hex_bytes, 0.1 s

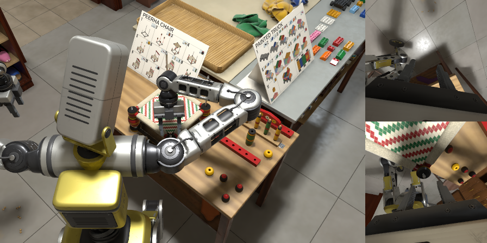R -43 996 741, 4 93 -36, 100 -2 6, 54. L -634 957 825, 0 100 0, -6 0 100, 54. Base. Camera 1899, 0 78 62, 100 0 0

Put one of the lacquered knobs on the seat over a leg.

80C7F47FB7FA8007F281D7EE8168008008008098228008007E6
